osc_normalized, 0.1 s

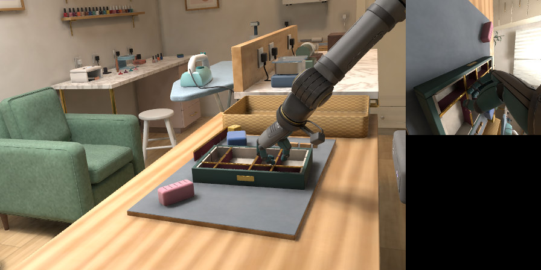R 434 152 64, -6 -57 -82, 97 17 -18, 14, tips 13 26 104, 17 52 105, 3 54 106. Base. Camera 253 1054 409, 36 -89 -29, -93 -35 -8

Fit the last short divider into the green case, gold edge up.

[0.001, 0.002, 0.015, 0.000, 0.000, 0.000, 0.59, 0.000, 0.000, 0.000, 0.000, 0.000, 0.000, 0.000, 0.000, 0.000, 0.000, 0.000, 0.000]
